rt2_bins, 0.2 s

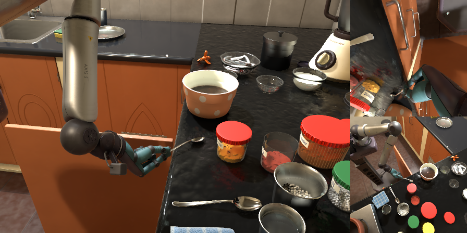R 234 -417 10, 66 -74 -7, -4 6 -100, 0, tips 15 38 124, 18 50 125, 6 44 67, -10 40 59, -21 40 53. Camera -329 -511 494, 83 10 -54, 13 -99 1

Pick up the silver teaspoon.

0 128 128 147 128 128 128 255 128 128 128 128 128 128 128 128 127 128 128 128 128 129 126
